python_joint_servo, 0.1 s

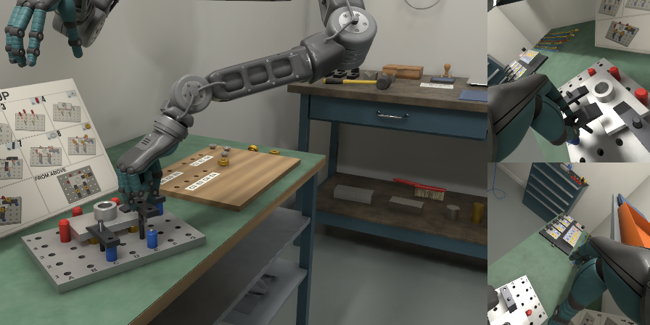R joints 47 7 -38 89 12 -93 37, 634 -48 370, 0 0 -100, 100 0 0, 96, tips 15 -12 123, 21 106 124, 4 106 125, -13 107 122. L joints 41 27 -69 79 33 -43 28, 576 66 98, 0 -1 -100, -87 49 -1, 11, tips 16 -27 124, 16 -60 126, 7 -45 62, -11 -43 56. Torso joints 553. Base. Camera 1303 565 471, -88 -35 -32, -38 93 1
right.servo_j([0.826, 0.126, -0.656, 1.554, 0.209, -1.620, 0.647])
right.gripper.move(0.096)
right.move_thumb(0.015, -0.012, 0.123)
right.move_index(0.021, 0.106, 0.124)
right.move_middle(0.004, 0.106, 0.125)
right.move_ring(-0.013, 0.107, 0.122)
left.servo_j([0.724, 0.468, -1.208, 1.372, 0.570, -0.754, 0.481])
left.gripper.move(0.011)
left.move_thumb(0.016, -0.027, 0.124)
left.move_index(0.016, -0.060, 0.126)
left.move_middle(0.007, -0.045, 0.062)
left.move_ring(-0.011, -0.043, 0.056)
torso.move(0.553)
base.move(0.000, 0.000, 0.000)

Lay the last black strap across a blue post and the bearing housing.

left.servo_j([0.718, 0.472, -1.204, 1.360, 0.586, -0.723, 0.469])
left.gripper.move(0.000)
left.move_thumb(0.019, -0.057, 0.113)
left.move_index(0.021, -0.030, 0.111)
left.move_middle(0.007, -0.044, 0.063)
left.move_ring(-0.011, -0.043, 0.055)
